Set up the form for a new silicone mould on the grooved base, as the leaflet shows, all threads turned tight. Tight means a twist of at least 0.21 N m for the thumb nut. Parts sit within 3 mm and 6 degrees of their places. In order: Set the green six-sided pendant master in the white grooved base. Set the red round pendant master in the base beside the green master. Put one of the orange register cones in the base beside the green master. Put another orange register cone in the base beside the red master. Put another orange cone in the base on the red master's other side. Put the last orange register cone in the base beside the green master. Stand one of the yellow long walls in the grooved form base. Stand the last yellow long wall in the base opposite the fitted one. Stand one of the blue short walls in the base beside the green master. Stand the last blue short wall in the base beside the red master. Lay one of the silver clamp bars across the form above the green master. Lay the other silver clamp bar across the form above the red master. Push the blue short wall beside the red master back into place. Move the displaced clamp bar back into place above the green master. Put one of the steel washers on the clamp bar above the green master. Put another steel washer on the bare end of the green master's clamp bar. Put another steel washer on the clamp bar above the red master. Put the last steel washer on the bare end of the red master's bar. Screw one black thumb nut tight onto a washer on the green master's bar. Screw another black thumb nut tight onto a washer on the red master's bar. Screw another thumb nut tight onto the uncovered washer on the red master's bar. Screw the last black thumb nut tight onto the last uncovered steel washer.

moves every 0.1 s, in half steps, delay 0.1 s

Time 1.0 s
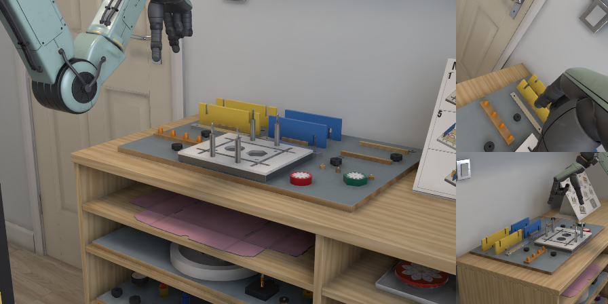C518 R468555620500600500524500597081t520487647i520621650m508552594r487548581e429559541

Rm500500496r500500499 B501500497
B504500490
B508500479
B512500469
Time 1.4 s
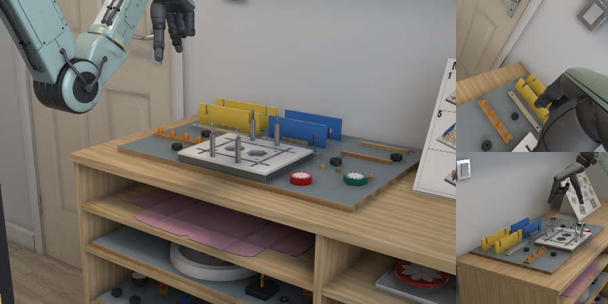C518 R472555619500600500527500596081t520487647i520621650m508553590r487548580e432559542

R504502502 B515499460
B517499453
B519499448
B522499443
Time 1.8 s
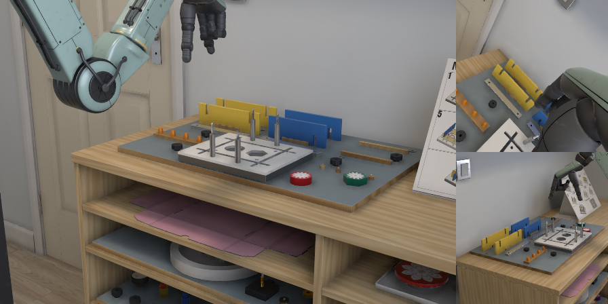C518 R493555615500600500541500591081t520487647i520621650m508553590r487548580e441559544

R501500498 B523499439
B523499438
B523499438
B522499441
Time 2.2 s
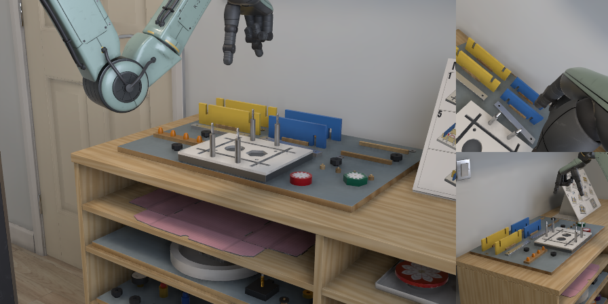C518 R519556605500600500557500582081t520487647i520621650m508553590r487548580e455559544

B521499445
B519499450
B516499457
B513499466
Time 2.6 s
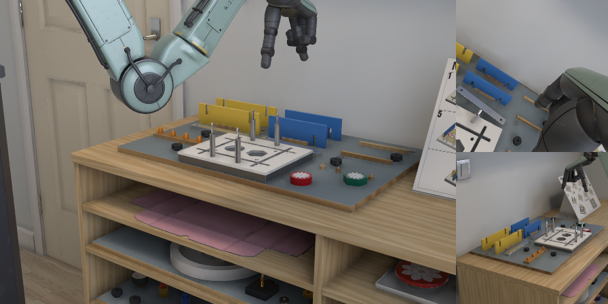C518 R537556594500600500569500573081t520487647i520621650m508553590r487548580e464559544

R497498501 B509499476
B505500486
hold
hold
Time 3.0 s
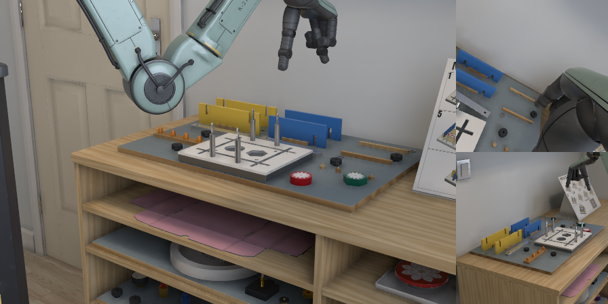C518 R544556588500600500573500568081t520487647i520621650m508553590r487548580e469559542

R497500501
hold
R500500500
hold
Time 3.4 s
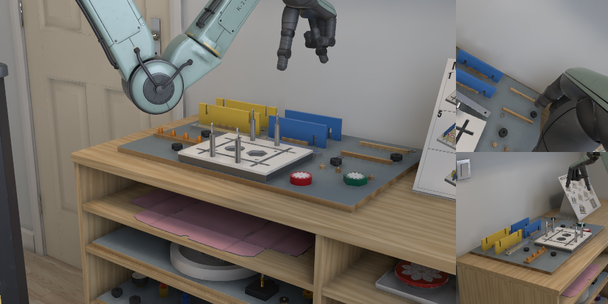C518 R544556588500600500573500568081t520487647i520621650m508553590r487548580e469559542

hold
R518532489500514500500t500502500i500499500
R539566477500528500500t500505501i500495500
R548588469500534500500t500508501i500493500
R553600464500538500500t500510501i500494499
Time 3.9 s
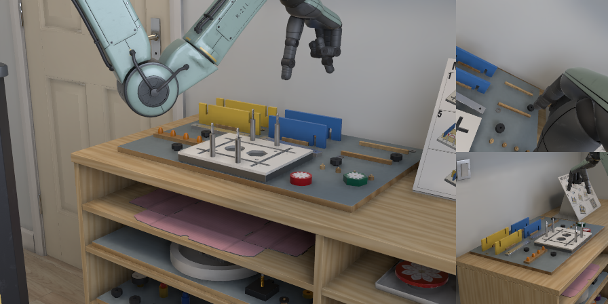C518 R549565585500600500582500558074t520490648i520614652m508552590r487548580e464561540

R555606465501540498500t500511500
R555606467499540497500t500511500i500495499
R553606466499538497500t500511500i500493500
R548602467499536497500t500511500i500491500
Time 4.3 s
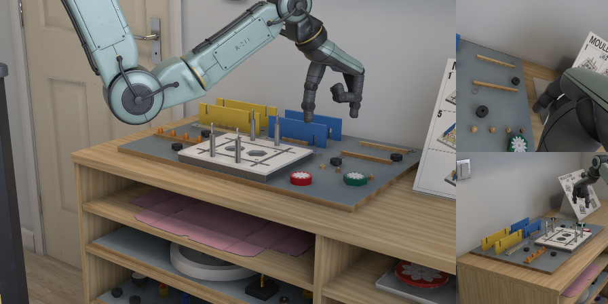C518 R562588577499600500595501531057t520504649i520607650m508552590r487548580e460563538

R538584474499528497500t500511500i500490500
R526562483501520496500t500499500i499500500
R514538490t500507500i500493500m500500498r500500499
R503518497499504497500t499500500i500499500m500500499r499500500
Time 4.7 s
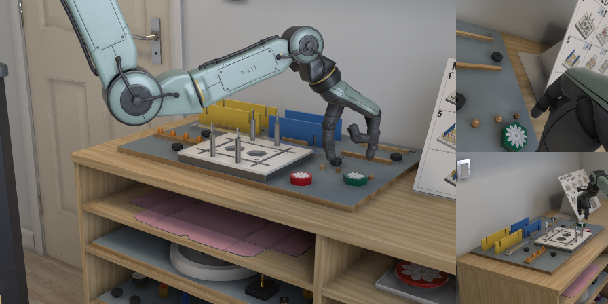C518 R569604572499600501599501513045t520512649i520600650m508552590r487548580e460563537

R498508499t500504500i500496500m500500501
Ri500498500m500500501
R500500500t501513499i501486499m500500498r500500498
Rt500501500i500499500m500500499r501500500
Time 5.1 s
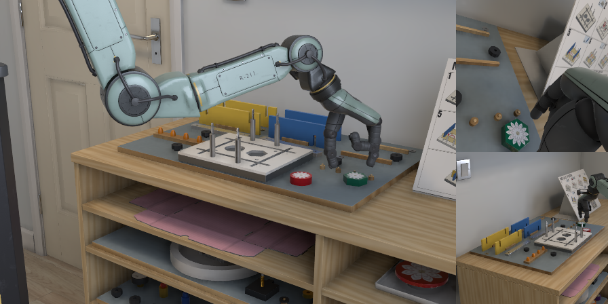C518 R569606572500600500599500512039t520516649i520596650m508552590r486548580e459563537

R502502501t500501500i500499500m500500501
R510516507500498500500i499506500m500500502
R517530512502496501500t500499500
R512530508
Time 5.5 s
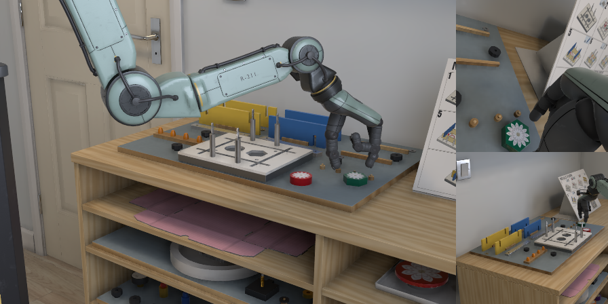C518 R571608573500600500599500513034t520519649i520593650m508552590r487548579e461563538

R504524501500500500500
R500516500
R500508500
R500504500
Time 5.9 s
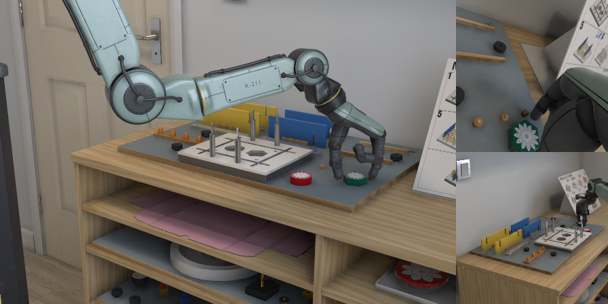C518 R572613574500600500599500514035t520519649i519594650m508552590r487548580e461563538

hold
hold
hold
Rt500502500i500498500
Rt500506500i500495500
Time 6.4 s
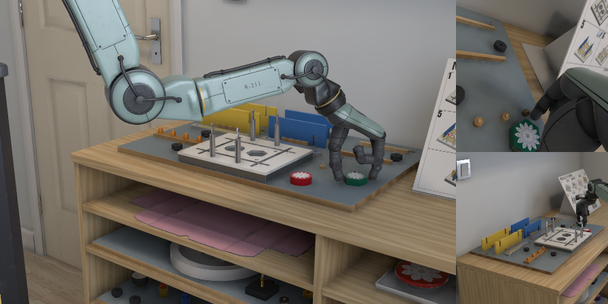C518 R572614574500600500599500514035t520519649i519594650m508552590r487548580e461563538

Ri500495500
Ri500495500
Rt500504500i500495500
Rt500504500i500495500
Rt500504500i500495500
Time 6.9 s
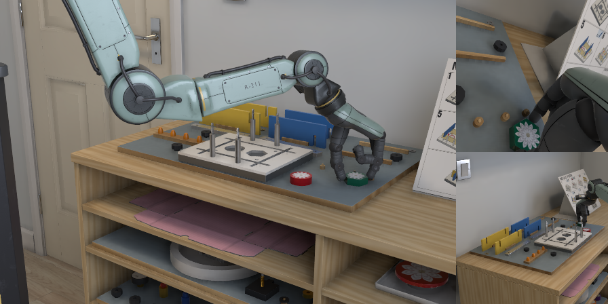C518 R572614574500600500599500514025t520526649i520587650m508552590r487548580e461563538

Rt500503499i500496499m500500499
Rt500509498i501490498m500500497r500501497
Rt501515496i502484496m500499496r500500496
R499496502t501516497m500500496
R494484505t501517497i502483497m500500496r500500497
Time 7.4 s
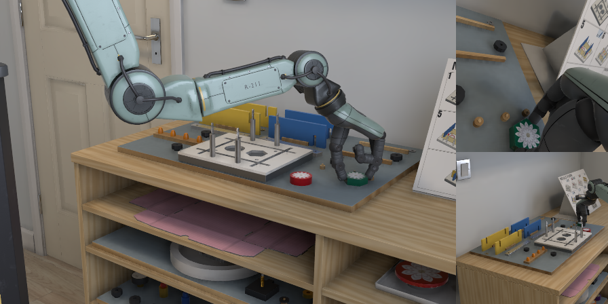C518 R572613574500600500599500514023t520527648i520585650m508552586r487548576e461563538

R484470510500498500500m500500496r500500497
R456464526500492500500m500500496r500500497
R425466544500488500500m500500496r500500497
R405472556500486500500m500500496r500501497
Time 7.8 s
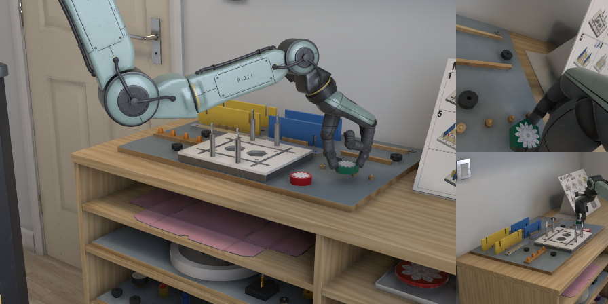C518 R562606580500600500598500519023t520527649i520585650m508552581r487549572e455565538

R396480564499484502500
R393488567499484502500m500501497r500501497
R393492565499484502500
R393496565501484503500
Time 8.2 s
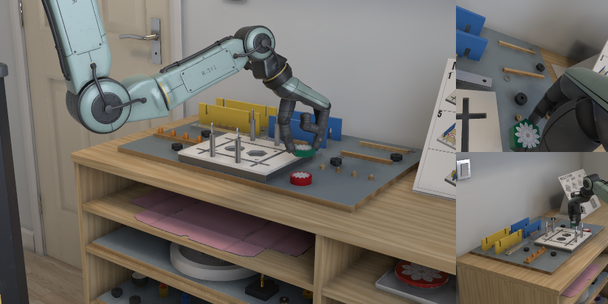C518 R539603594501600500595499530023t520527649i520585650m508553577r487550569e442567535

R397500562501484503500m500501499r499502499
R415506549501486503500
R441512534501490503500
R471514520
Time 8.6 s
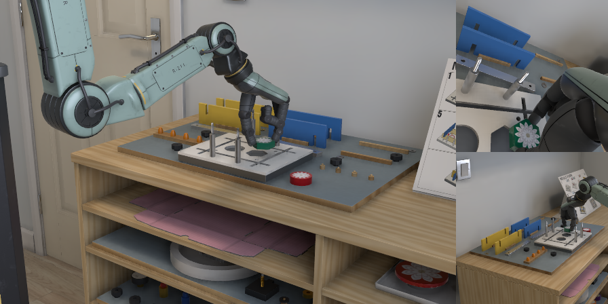C518 R521603605501600500592500540024t520527649i520585650m508554576r486552568e434568532

R491512508
hold
hold
hold
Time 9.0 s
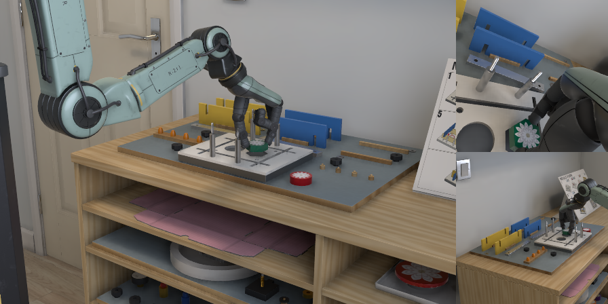C518 R520605606500600500592500540024t520527649i520585650m508554576r486552568e434568532

R500508500
R502514501
R500512500
R500506500
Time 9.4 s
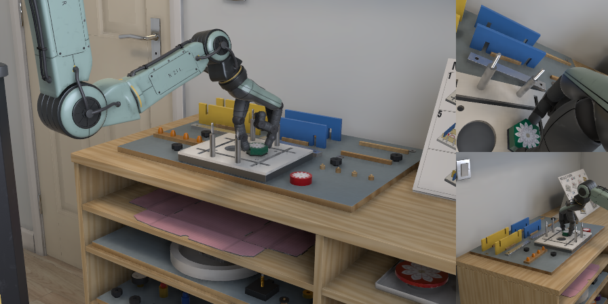C518 R520607606500600500592500540024t520527649i520585650m508554576r486552568e434568532

R500506500
R500508500
R500508500
R500506500
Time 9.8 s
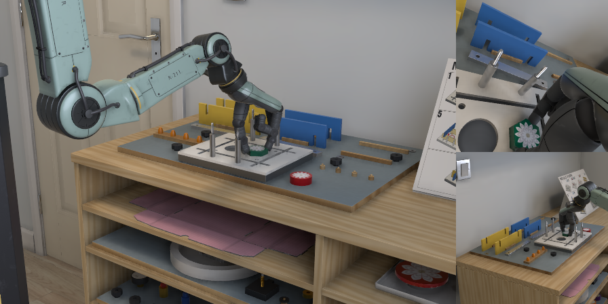C518 R520609606500600500592500540024t520527649i520585650m508554576r486552568e433568531

hold
hold
Rt501509498i501492498
Rt500499500i500499500
Ri500501500
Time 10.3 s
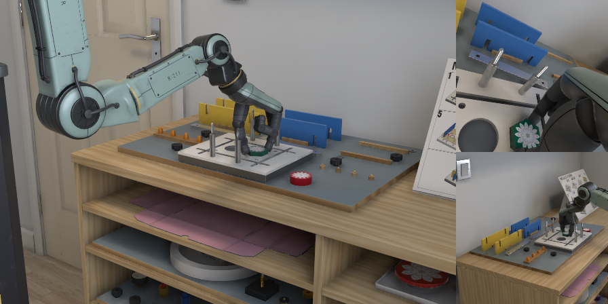C518 R520609606500600500592500540025t520525649i520585650m508554576r486552568e433568531

hold
Rt500500499i500501500
Rt500499500i500502500
Rt500496500i500506500m500500501r500500501
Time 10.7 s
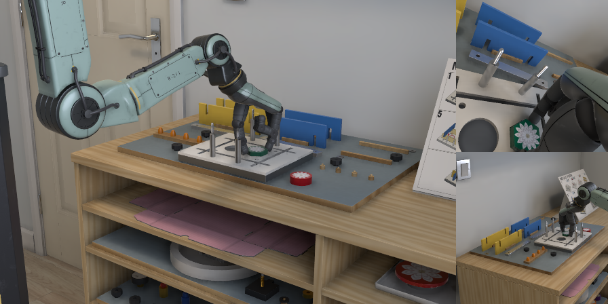C518 R520609606500600501592500540027t519524648i520586650m508554576r486552568e433568531

Rt500492500i500511500m500499506r500498505
Rt500494500i500512500m500498509r501497508
Rt500497500i500511500m500498509r501497508
Rm500500507r500499506
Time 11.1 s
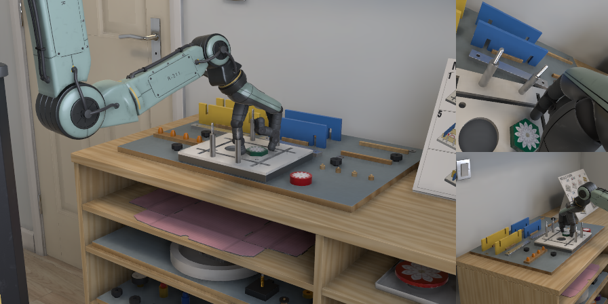C518 R520609606500600500592500540038t519517649i520597650m508552585r487549575e433568531

Rr500500504
R500494500t500502500m500501503
R500478500t500506500i500494500m500500501
R521468492t501512499i501487500m500500497r500500497
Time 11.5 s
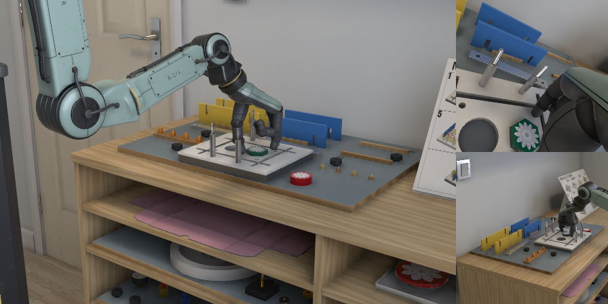C518 R520607606500600500592500540038t519519649i520599650m508553589r487549579e434568531

R555470478t501516498i501482499
R580480454500498500500t500495500i500501500m500500501r500500501
R587490429500496500500t499492501i499504500
R571500407t499488501i499509500
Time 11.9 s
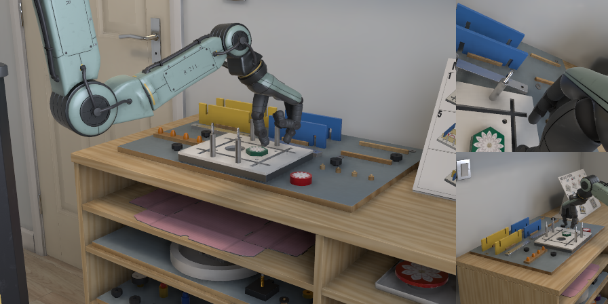C518 R535602596499600500591500542030t520523648i520591650m508552588r487549579e440567534

R544504394498498499500
R519508399499496497500i500502500
R502512421
R496514453
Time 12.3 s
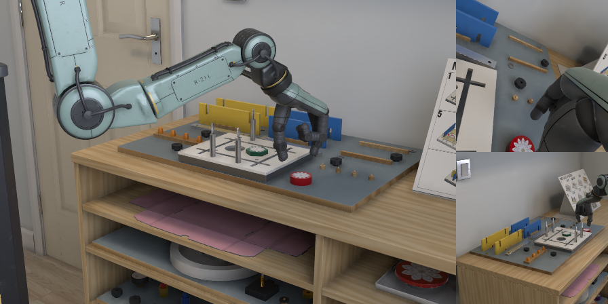C518 R541604576500600501590500544036t519518649i519594650m508553589r487549580e439568531

R497514482
R501510498
hold
hold
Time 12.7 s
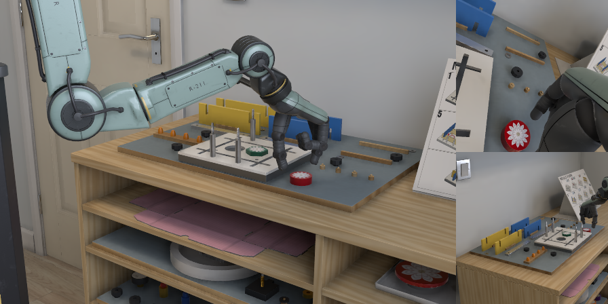C518 R541606572500600500590500543036t519518649i520594650m508553589r487549580e436568530

hold
R506516508
R512532514
R509532511
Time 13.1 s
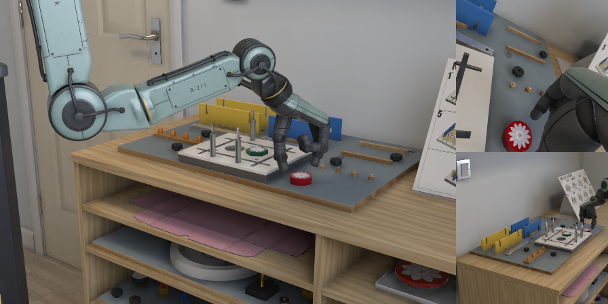C518 R542610574500600500590500544036t519518649i520594650m508553589r487549580e437568530

R503524503500500500500
R500516500
R500508500
R500504500
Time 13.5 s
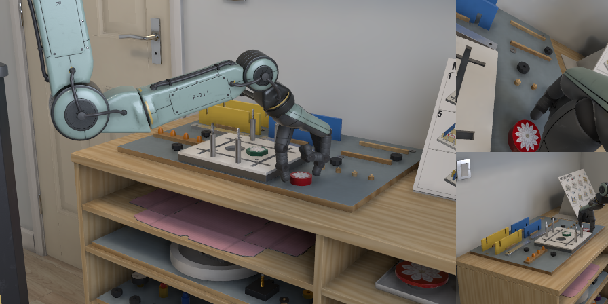C518 R543613574500600500590500544036t519518649i520594650m508553589r487549580e437568530

hold
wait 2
Rt500504500i500497500
Rt500506500i500495500
hold
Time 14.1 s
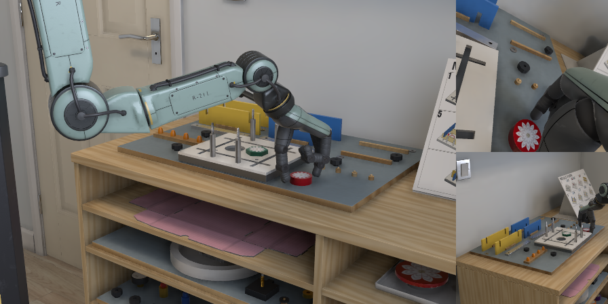C518 R543614574500600500590500544036t519519649i520594650m508553589r487549580e437568530

Rt500504500i500495500
Rt500504500i500496500
Ri500496500
Rt500502500i500498500
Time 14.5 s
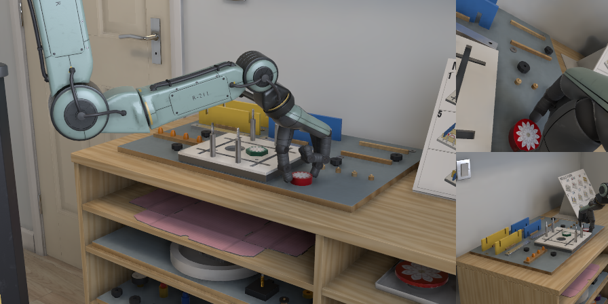C518 R543614574500600500590500544027t519524649i520589650m508553589r487549580e437568530

Rt501508499i501492499m500500498r500500498
Rt502514497i502486497m500500496r500500496
Rt502515497i502484497
R497492501t501517497i502483497m500500496r500500496
R496476505500498500500m500500496r500500497
R486462517500496500500m500500496r500500497
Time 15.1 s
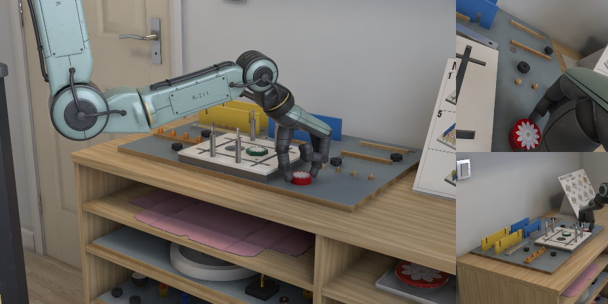C518 R543613575500600500590500544025t519526649i520587650m508553585r487549575e437568530

R471448533500492500500m500500496r500501497
R455442551500486500500
R442442565500484500500m500500496r500501497
R434448576499482502500
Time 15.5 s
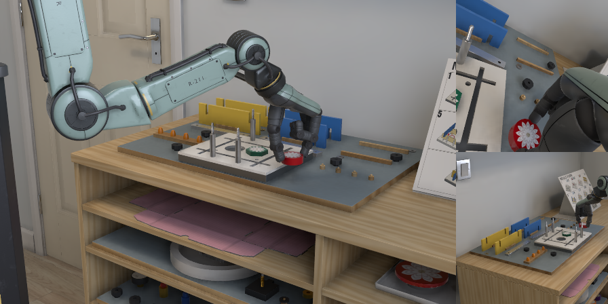C518 R537602582500600500587500549025t519526649i520587650m508553580r487550572e436568530

R430456581499480502500m500501497r500501497
R428468582499480502500
R425480585501478503500
R428504582501480503500r500501499
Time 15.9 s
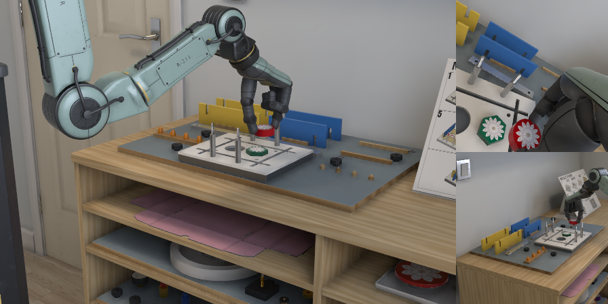C518 R521593599501600499579500561025t519526649i520587650m508554576r487551568e435568532

R437534572502482501500
R454554553502486501500
R475560526
R491548508501498503500
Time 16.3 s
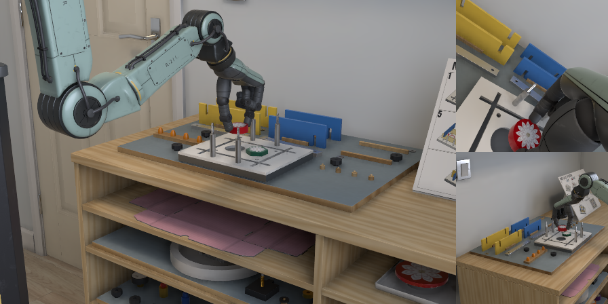C518 R508600615501600499570500571025t519526649i520587650m508554576r487552567e433568531

R497528501
R500512500
hold
hold
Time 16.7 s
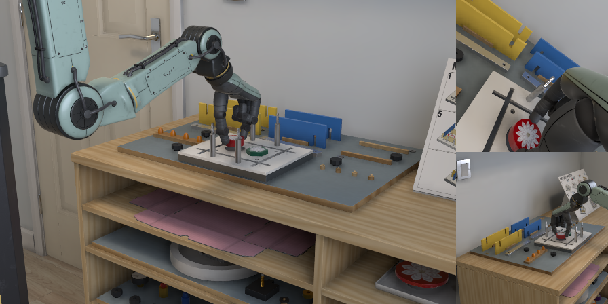C518 R507605616500600499570501572025t519526649i520587650m508554576r487552567e432568530

hold
R502506501
R502512501
R500510500
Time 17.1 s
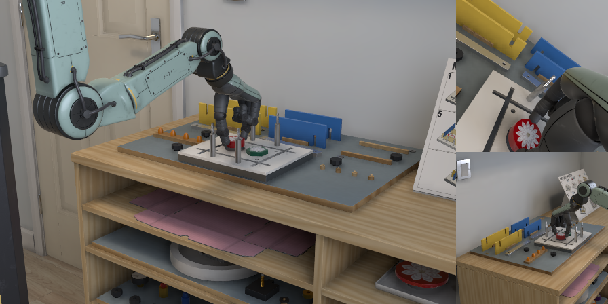C518 R507606616500600499570501572025t519526649i520587650m508554576r487552567e432568530

R500508500
R500506500
R500506500
R500508500
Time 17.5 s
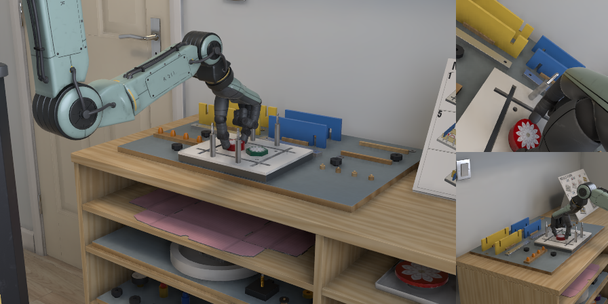C518 R507608616500600499570501572025t519526649i520587650m508554576r487552567e432568530

R500506500
R500504500
hold
hold
Rt501509499i501492499
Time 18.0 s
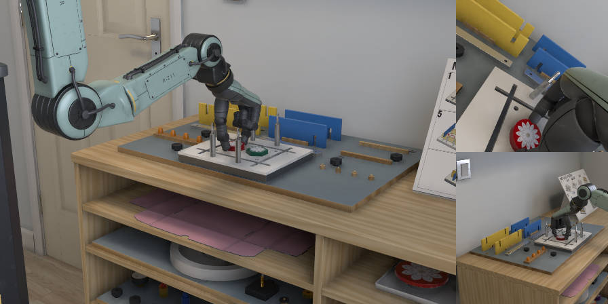C518 R507609616500600500570500572025t519526649i520586650m508554576r487552567e432568530

Rt500499500i500499500
Ri500501500
hold
Rt500501500i500502500
Rt500500499i500502500
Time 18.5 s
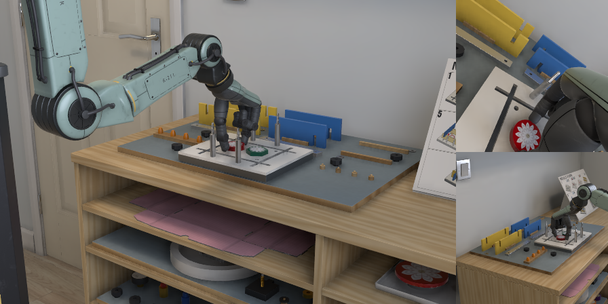C518 R507609616500600500570500572028t519523649i519587650m508554576r487552567e432568530

Rt500496500i500506500m500500501r500500501
Rt500492500i500510500m500499506r500498505
Rt501493500i500511500m500500507r500497508
Rt501497500i500509500m500500507r500497508
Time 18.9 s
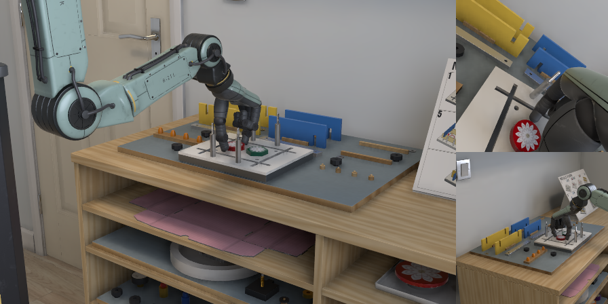C518 R507609616500600500570500572036t519518649i520594650m508553580r487550570e432568530

Ri500506500m500500507r500499506
Rt500501500m500499506r500500504
R500494500i500503500r500500503
R500478500
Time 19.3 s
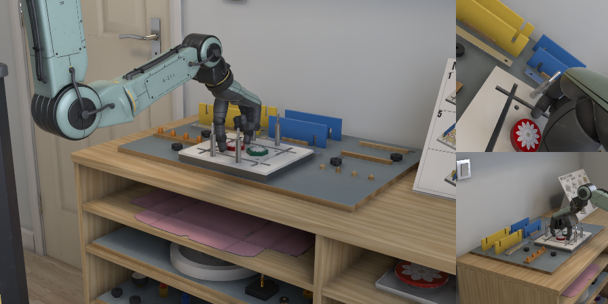C518 R507609616500600500570500572040t520517649i520599650m508553588r487548578e432568530

R500474500i500497500m500500501
R500486500i500495500
hold
hold
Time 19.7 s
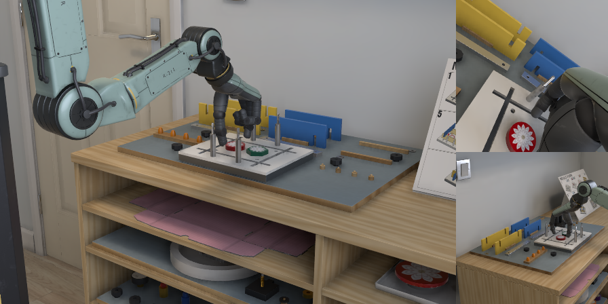C518 R507605616500600499570501572039t519517649i520597650m508552589r487548579e432568530

hold
R473492525500496500500t500503500i500497500
R443484549501492498500t500506500i500493500
R423484564501490498500t500509500i500491500
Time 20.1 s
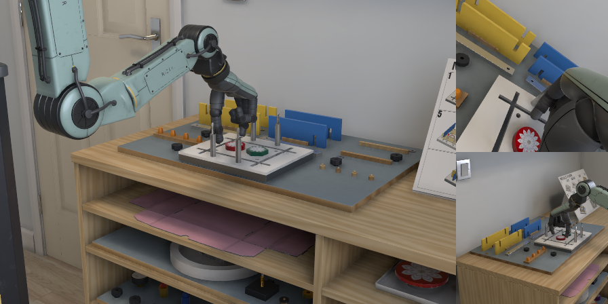C518 R501603621500600500568500574034t519519649i520593650m508552589r487548580e432568531

R412490573502490501500t500511500i500489500
R409494576502490501500t500510500i501489500
R414498572500490500500t500506500i500497500
R431504558499490502500t500503499i500496499m500500499r500500499
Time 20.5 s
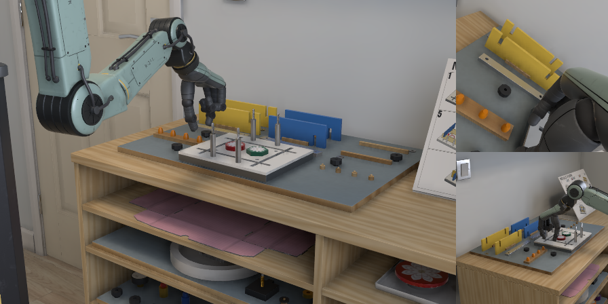C518 R482602638501600500562499579017t519531649i520581650m508552589r487548580e433568535

R451510541501494503500t500499500i500499500m499500500r500500501
R475512519t500502500i500497500
R494510505t500503501i500498501m500500501r500500501
Rt500505499i500496499m500500499r500500499
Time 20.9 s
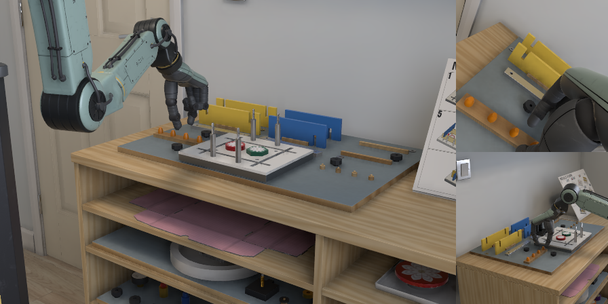C518 R475604644501600500560500580015t519532649i520580650m508552589r487548580e433568538

Rt500501500i500499500m500500501r500500499
Rt500501500i500499500
Rm500500501
R499504502
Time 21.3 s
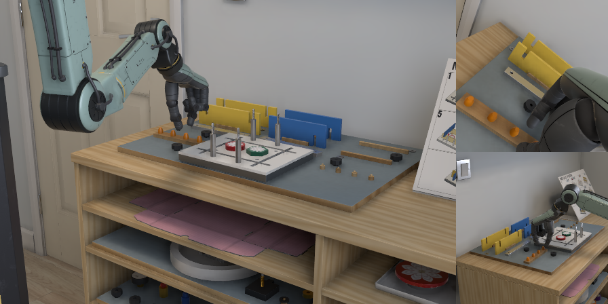C518 R475604643500600500560500580012t520534649i520578650m508552590r487548579e433568537

R501516517500498500500
R503530530
R502534521
R500530506
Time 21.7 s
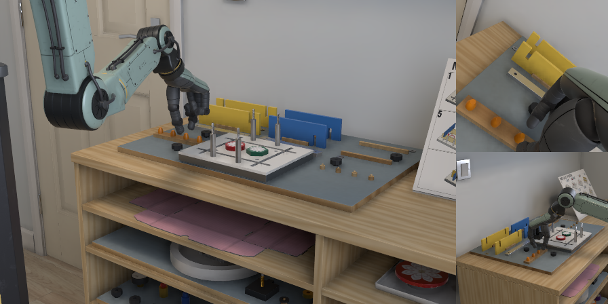C518 R476610648500600500559500581011t520535649i521578650m508552590r487548579e434567540

R500518500
R499508497
R501504498
R500502500
